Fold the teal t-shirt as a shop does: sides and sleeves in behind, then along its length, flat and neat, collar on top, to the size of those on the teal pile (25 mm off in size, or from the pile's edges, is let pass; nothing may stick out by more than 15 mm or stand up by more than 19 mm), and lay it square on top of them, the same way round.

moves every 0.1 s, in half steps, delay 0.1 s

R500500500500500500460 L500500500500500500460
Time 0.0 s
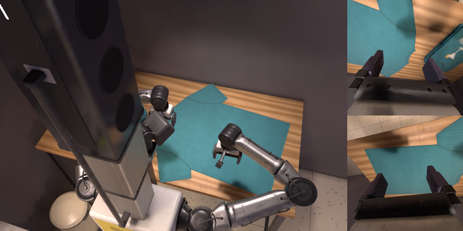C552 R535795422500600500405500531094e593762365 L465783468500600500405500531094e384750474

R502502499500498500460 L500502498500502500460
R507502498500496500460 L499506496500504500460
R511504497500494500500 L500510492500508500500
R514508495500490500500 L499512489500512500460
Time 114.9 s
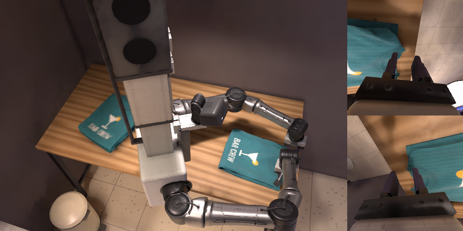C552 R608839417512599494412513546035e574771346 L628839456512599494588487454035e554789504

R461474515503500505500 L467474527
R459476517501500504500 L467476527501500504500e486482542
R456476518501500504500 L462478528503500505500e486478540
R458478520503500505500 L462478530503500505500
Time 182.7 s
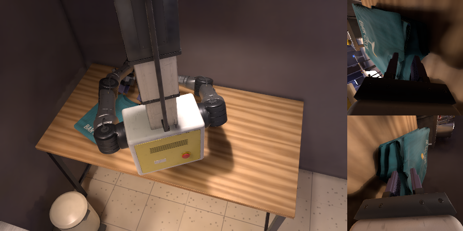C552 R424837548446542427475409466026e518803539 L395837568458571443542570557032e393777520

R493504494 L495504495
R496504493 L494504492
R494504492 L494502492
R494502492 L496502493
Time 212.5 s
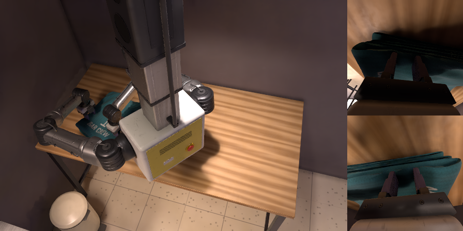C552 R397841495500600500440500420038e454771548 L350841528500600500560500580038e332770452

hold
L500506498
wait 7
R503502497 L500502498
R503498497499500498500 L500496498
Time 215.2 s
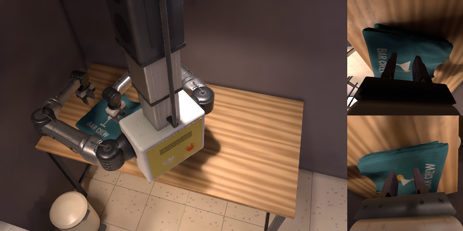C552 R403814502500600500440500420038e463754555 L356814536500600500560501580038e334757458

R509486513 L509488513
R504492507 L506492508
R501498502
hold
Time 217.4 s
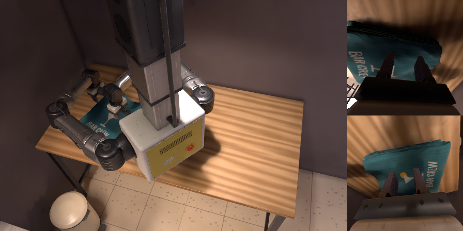C552 R404812504500600500440500420038e465753557 L365826549500600500559500580049e344764471

L503534505
L501534502
L500534502
L499532504
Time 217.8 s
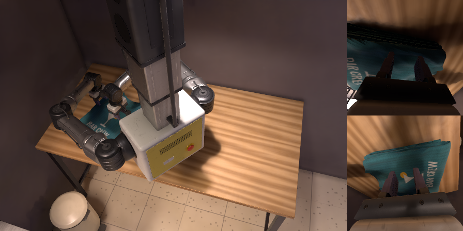C552 R404812504500600500440500420038e465753557 L366834549500600500559500580049e346768472

L497530503
L495526503
L495520503
L498514501
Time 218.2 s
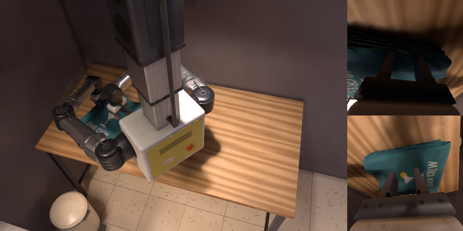C552 R404812504500600500440500420038e465753557 L365840550500600500559500580049e348772473

L498510500
L498508500
hold
hold
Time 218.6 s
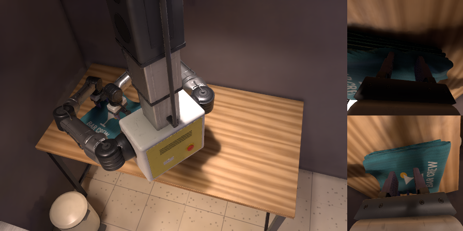C552 R404812504500600500440500420038e465753557 L365841551500600500559500580049e348773473

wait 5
L500500498
L500494498e498490501
L498486500
L498478500
L500468500
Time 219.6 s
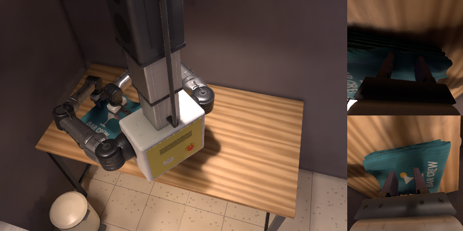C552 R404812504500600500440500420038e465753557 L365840550500600500559500580049e348772473

L500462500
L500462500
L498464500
L497462497
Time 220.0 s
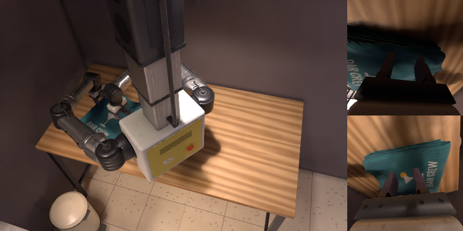C552 R404812504500600500440500420038e465753557 L365832550500600500559500580049e346768473

L498462493
L494464490
L492466490e489474493
L490466489
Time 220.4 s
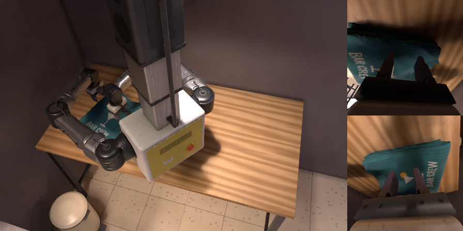C552 R404812504500600500440500420038e465753557 L364824549500600501559500580049e344764471

L490466489
L491468487
L489468485
L489472485
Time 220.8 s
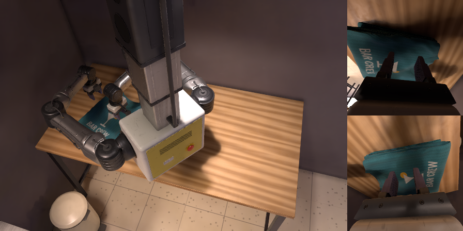C552 R404812504500600500440500420038e465753557 L362817547500600501559500580049e341759468

L491478487
L494486490
L495490495
hold
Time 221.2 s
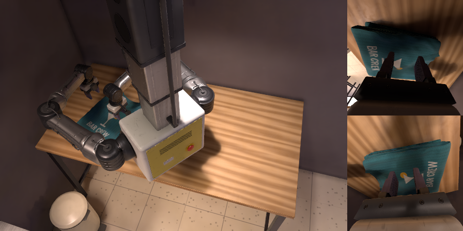C552 R404812504500600500440500420038e465753557 L360812544500600500559500580049e339756465

hold
hold
R503494497500500502540 L503494497500500500540
R506484493500500502540 L506484493500500500540
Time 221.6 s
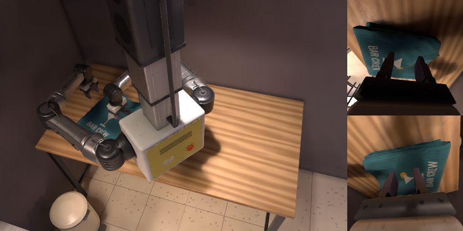C552 R404812504500600500440500420038e465753557 L360811543500600500559500580049e339756465

R511472490500500500540 L509472490500502500540
R514462487500500500540 L512464486498502500540
R516456485500500500540 L516458483498500500540
R516458485500500500536 L518456484500500500533e496470493
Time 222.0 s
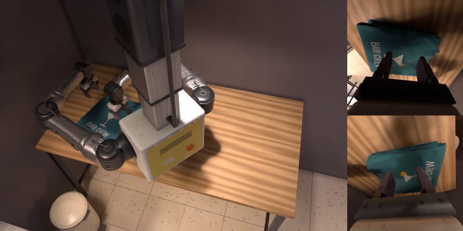C552 R406806502499600500440499420058e466749557 L362805541500600500560500580061e338753463

R516456485 L516456483
R516456483e503468497 L515456483
R516456483e505466497 L515456483
R516456483 L516456485
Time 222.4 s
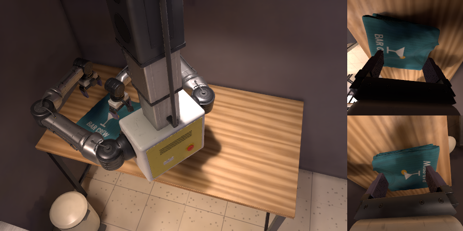C552 R410796498499600500440499420094e467743557 L365796537500600500560500580094e336748461

R514456485 L516456485
R514458485 L516456485
R516458483 L516456483
R516460485 L514460485
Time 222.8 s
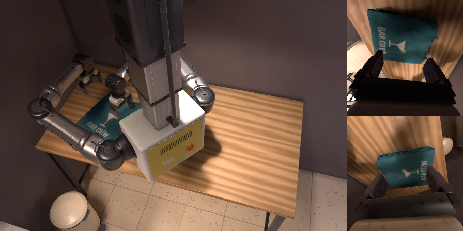C552 R413787495499600500440499420094e468737556 L369786534500600500560500580094e336743459

R511470488 L509470488e501480496
R506480491 L508480492e501482496
R503490497
L500498500
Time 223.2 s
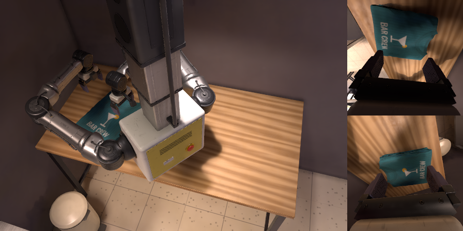C552 R416780492499600500440499420094e468732555 L371779531500600500560500580094e336739458

hold
hold
hold
hold
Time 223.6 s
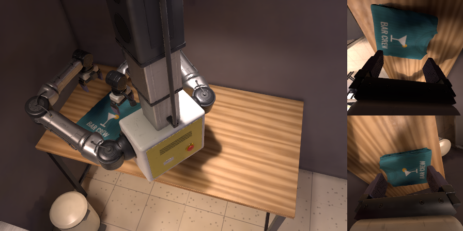C552 R416779492499600500440499420094e469732555 L371778531500600500560500580094e336738458

hold
hold
hold
hold
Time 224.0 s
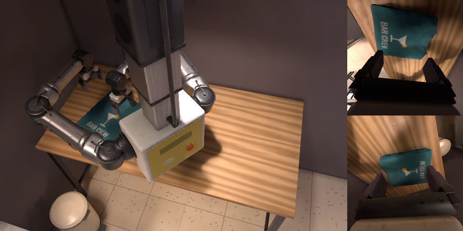C552 R416779492499600500440499420094e469732555 L371778531500600500560500580094e336738458

done
